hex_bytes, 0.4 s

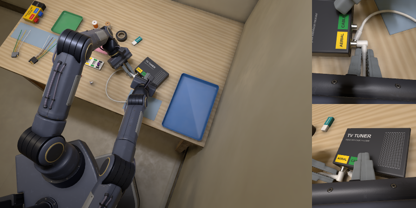R -38 961 463, 16 56 81, 90 26 -36, 0. L -126 987 491, 49 74 -47, -70 1 -71, 9. Camera 1792, 0 95 31, 100 0 0

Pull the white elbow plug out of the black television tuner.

7FB7EE7F3800800800FFF8038247F8800800800FF6
